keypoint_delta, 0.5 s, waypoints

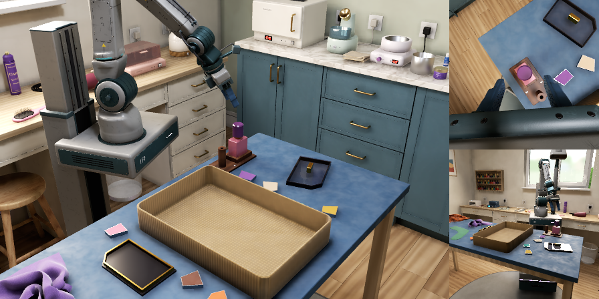R 17 558 1423, 41 90 14, 33 -1 -94, 62. Base. Camera 783, 0 46 89, 100 1 0

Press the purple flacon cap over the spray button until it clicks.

done
